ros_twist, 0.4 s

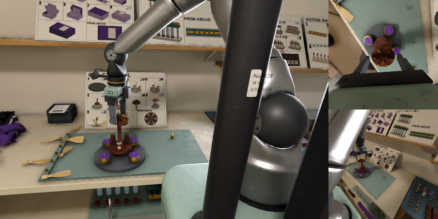R 416 331 986, 1 0 -100, 94 -35 1, 80. Camera -304 291 1295, 92 -17 -36, -16 -99 4

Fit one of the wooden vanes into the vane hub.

twist: {linear: {x: 0.064, y: 0.098, z: 0.044}, angular: {x: -0.19, y: 0.04, z: 0.62}}
gripper: {position: 0.040}
